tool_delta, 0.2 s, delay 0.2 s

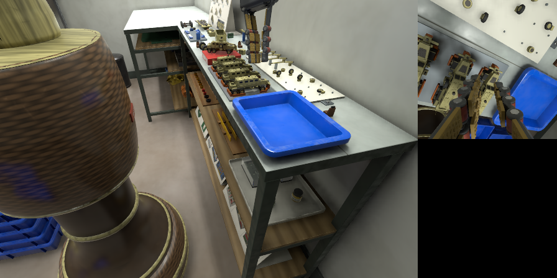R 135 180 595, 5 93 -37, 69 -30 -66, 21. Base. Camera 1052, -2 62 78, 100 4 0

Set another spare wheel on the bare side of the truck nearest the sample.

R510505497518508529500 B500500500
